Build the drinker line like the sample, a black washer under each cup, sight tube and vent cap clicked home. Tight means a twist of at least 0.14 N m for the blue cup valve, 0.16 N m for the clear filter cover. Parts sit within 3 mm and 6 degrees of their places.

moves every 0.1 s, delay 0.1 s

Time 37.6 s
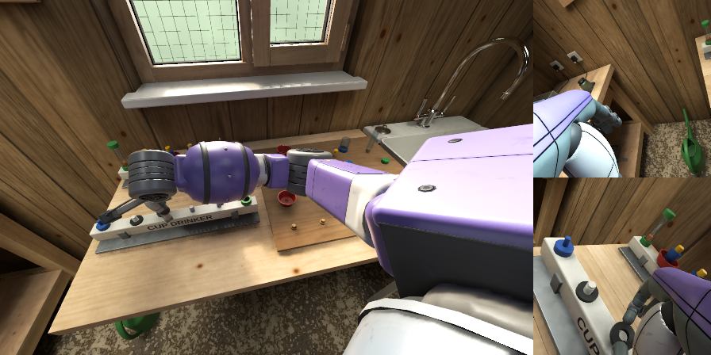C544 R433601322500600500430500572013t517527607i517566608m506545563r490543556e522567325 L381532223500600500569500428096t515512623i521394624m504394625r487393622e408524143 E456544

R500505500
R500505500
R500505500
R500505500
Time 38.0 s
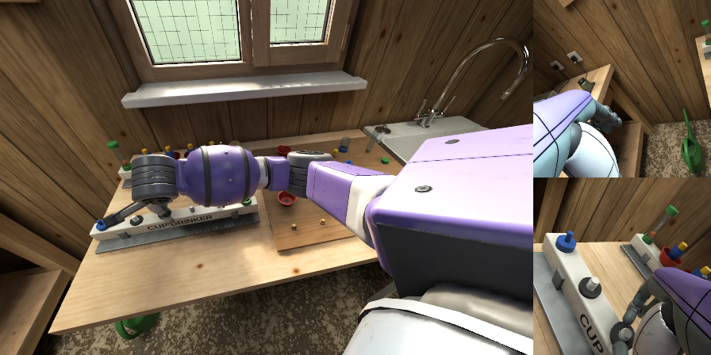C544 R433603322500600500430500572013t517527607i517566608m506545563r490543556e522568325 L381532223500600500569500428096t515512623i521394624m504394625r487393622e408524143 E456544

R500504500
R500502500
hold
hold
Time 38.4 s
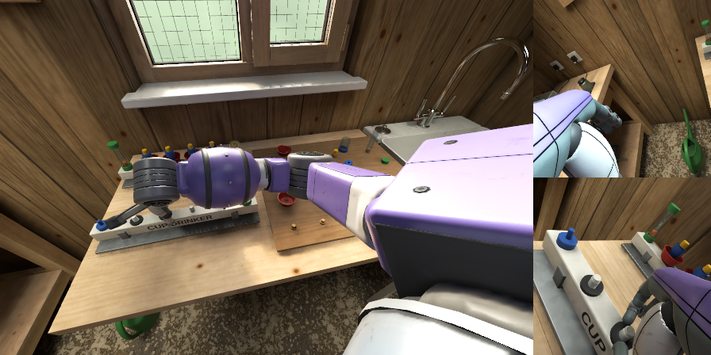C544 R433604322500600500430500572013t517527607i517566608m506545563r490543556e523569324 L381532223500600500569500428096t515512623i521394624m504394625r487393622e408524143 E456544

Rt500503499i501496498
R500500500t500500501i500499500
Rt500499500i500501500
R500498500t500498500i500502500
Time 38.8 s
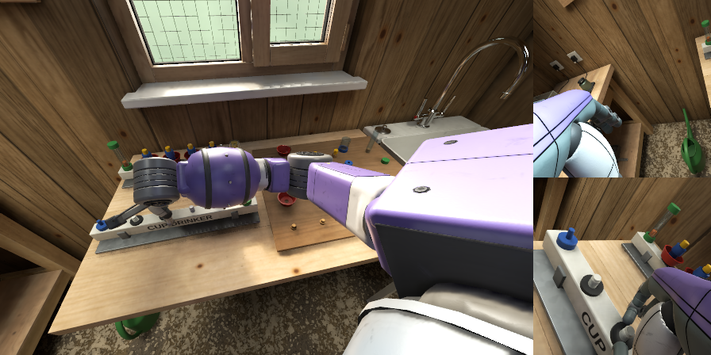C544 R433604322500600500430500572013t517527607i517566608m506545563r490543556e523569324 L381532223500600500569500428096t515512623i521394624m504394625r487393622e408524143 E456544

R501491501t500497500i500503500
R504483503500499500500t499495500i499506500m500499503r500499502
R512478509500495500500t499491500i499509499m500500506r500499505
R522478515500491500500t499493500m500500506r500498507e529483514
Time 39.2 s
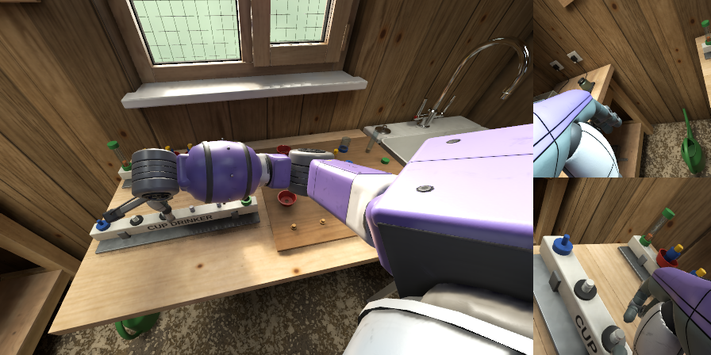C544 R434600323500600500429500571019t516523607i517570608m506544564r490542557e523567325 L381532223500600500569500428096t515512623i521394624m504394625r487393622e408524143 E456544

R534483522499487500500m500500506r500498506
R542488528499484500500m500499505r500499505
R545494531499482500500m500499504
R546498531500481500500m500500503r500500502
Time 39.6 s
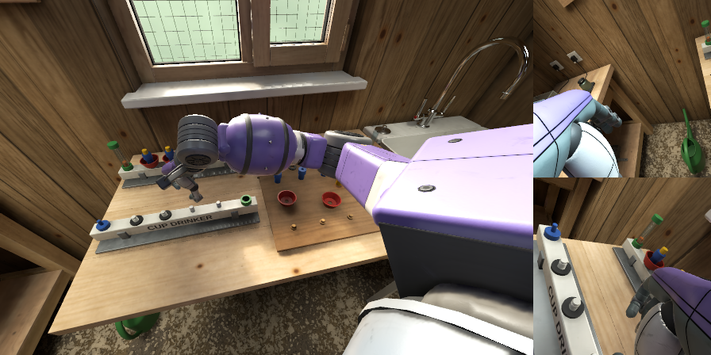C544 R449593333500600500416500555028t516517607i516576607m506543572r490540564e540560330 L381532223500600500569500428096t515512623i521394624m504394625r487393622e408524143 E456544

R546501530500481500500
R545503530499482500500
R545504531499482500500
R545505531500482500500
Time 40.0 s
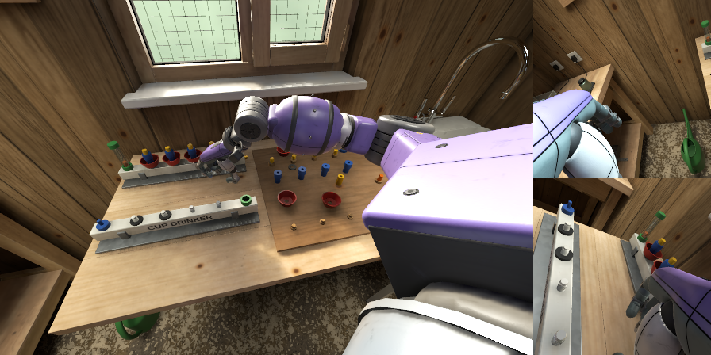C544 R469594346500600500404500529028t516517607i516576607m506544574r490540566e564551329 L381532223500600500569500428096t515512623i521394624m504394625r487393622e408524143 E456544

R545507530500482500500
R546507531500482500500
R546508530500481500500
R545509530500481500500
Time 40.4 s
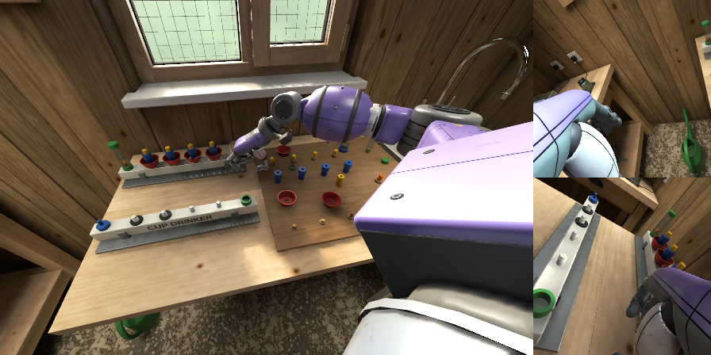C544 R489596360500600500400500503028t516517607i516576607m506544574r490540566e576545325 L381532223500600500569500428096t515512623i521394624m504394625r487393622e408524143 E456544

R544511529500481499500
R543512529500482499500e493502504
R543515529500482499500
R542516529501483500500
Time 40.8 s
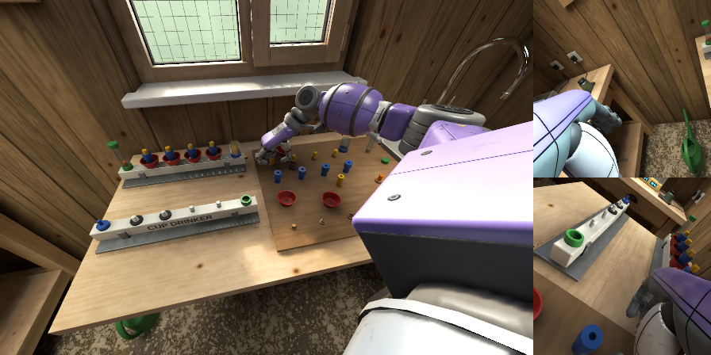C544 R508601373500600500403500477028t516517607i516576607m506544574r490540566e577544325 L381532223500600500569500428096t515512623i521394624m504394625r487393622e408524143 E456544

R536521524500485500500
R528524518500488499500
R516522511500493499500
R507517505501497499500
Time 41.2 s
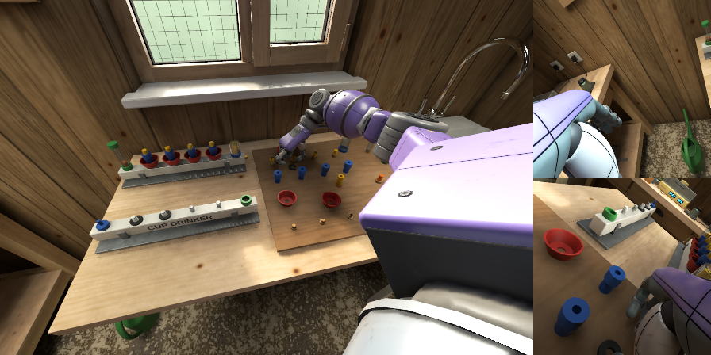C544 R522610382499600499409499458028t516517607i516576607m506544574r490540566e568550328 L381532223500600500569500428096t515512623i521394624m504394625r487393622e408524143 E456544

R502510502
hold
R500501500500500499500
R500500500
